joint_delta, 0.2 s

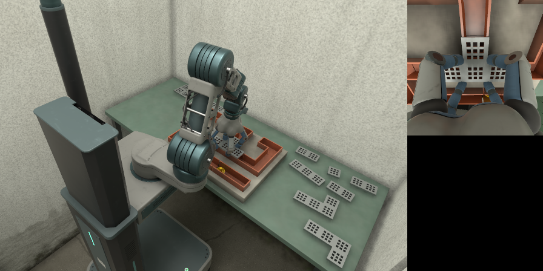R joints 85 -94 10 130 0 40 146, 362 -123 72, 0 0 -100, -74 -67 0, 68, tips 0 -44 157, 45 0 157, 0 42 157, -43 0 157. Torso joints 564. Base. Camera -384 -527 857, 61 43 -66, 62 -78 6

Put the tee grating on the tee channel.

R500500501500500498500499t500499500i501500500m500501500r499500500 B500500500
